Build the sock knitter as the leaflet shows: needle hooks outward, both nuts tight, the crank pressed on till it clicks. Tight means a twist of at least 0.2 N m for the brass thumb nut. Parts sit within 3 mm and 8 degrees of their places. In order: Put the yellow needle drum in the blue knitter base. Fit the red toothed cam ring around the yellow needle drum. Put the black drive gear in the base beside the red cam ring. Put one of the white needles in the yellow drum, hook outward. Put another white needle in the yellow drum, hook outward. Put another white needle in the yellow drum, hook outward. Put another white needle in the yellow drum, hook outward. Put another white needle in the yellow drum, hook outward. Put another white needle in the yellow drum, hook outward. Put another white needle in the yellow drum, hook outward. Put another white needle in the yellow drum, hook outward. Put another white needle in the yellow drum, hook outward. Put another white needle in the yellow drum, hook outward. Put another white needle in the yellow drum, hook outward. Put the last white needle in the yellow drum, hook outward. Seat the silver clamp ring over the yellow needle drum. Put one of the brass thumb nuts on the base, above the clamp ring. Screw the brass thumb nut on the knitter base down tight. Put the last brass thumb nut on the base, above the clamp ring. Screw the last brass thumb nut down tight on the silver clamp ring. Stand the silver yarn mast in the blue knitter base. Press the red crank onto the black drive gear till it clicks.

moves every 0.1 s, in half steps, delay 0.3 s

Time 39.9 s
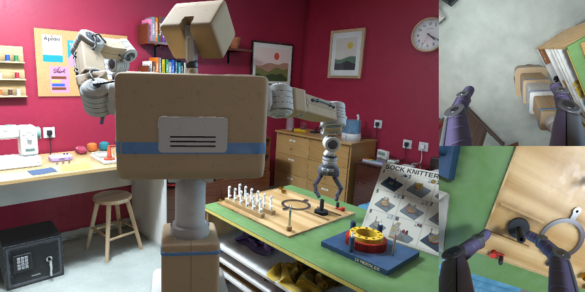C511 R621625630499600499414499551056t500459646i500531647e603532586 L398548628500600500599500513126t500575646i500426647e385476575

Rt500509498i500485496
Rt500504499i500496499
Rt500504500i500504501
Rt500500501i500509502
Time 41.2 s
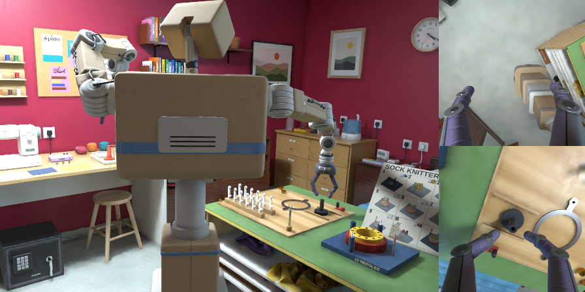C511 R621626634500600500414500551040t500471646i500528646e598534591 L398548628500600500599500513126t500575646i500426647e385476575

R496512491t500505500i500495500
Rt500505500i500495500
Rt500505500i500495500
Rt500505500i500495500
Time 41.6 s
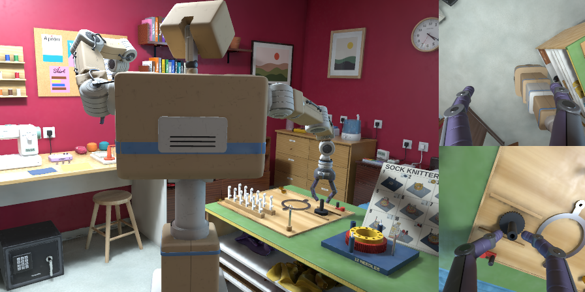C511 R620632633500600500413500550028t500478646i500522646e596538591 L398548628500600500599500513126t500575646i500426647e385476575

Rt500505500i500495500
Rt500505500i500495500
Rt500503498i500495498
Rt500511495i500483493
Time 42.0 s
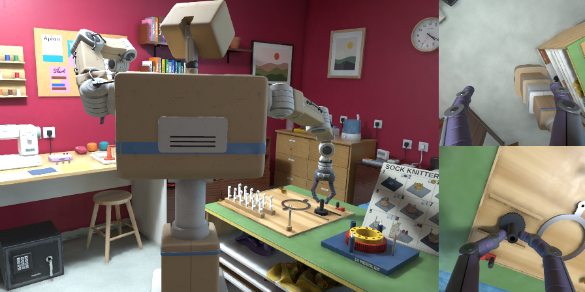C511 R620632633500600500413500550016t500484646i500517647e596538591 L398548628500600500599500513126t500575646i500426647e385476575

R496496495t500518491i500473486
Rt500521490i500470484
hold
hold
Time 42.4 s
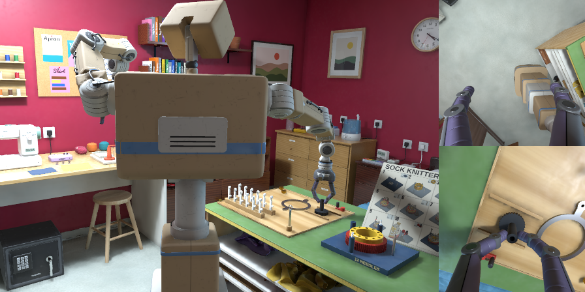C511 R620632633500600500413500550012t500486645i500515646e596538591 L398548628500600500599500513126t500575646i500426647e385476575

R497470490500502500500t500517492i500474487
R502448477500508500500t500511496i500483493
R512452438500524500500t500509496i500485494
R521472403500542500500t500512495i500482492
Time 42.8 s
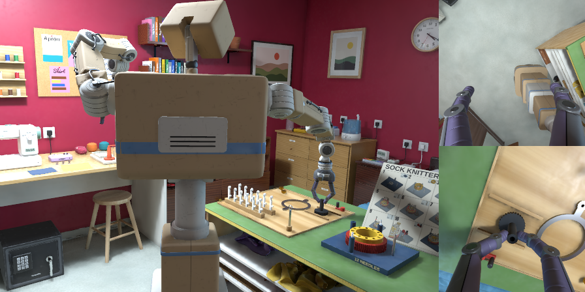C511 R620632633500600500414500550011t500487645i500514646e598536589 L398548628500600500599500513126t500575646i500426647e385476575

R528482384501552502500t500515493i500479490
R527490382501552502500t500517492i500476488
R525496392499548503500t500519491i500473487
R521496403499544503500t500520490i500471484
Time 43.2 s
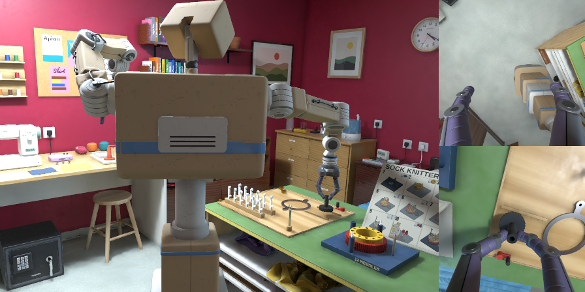C511 R624624618501600500427501569011t500486646i500514646e616529568 L398548628500600500599500513126t500575646i500426647e385476575

R517496425499534503500
R511496446501522502500
R504496471500512500500t500517492i500474487
R499496489t500511495i500483493
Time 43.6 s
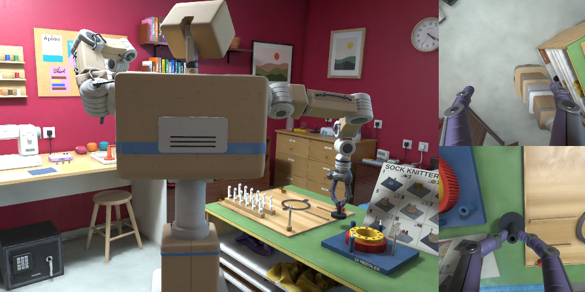C511 R630624597501600500455500589011t500487645i500514646e622520552 L398548628500600500599500513126t500575646i500426647e385476575

Rt500508497i500487495
hold
hold
hold
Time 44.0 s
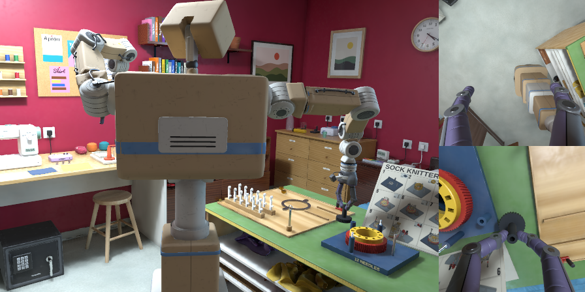C511 R631624592501600500462500593011t500487646i500514646e622518550 L398548628500600500599500513126t500575646i500426647e385476575

R499496498
R502498499
R500498500
hold
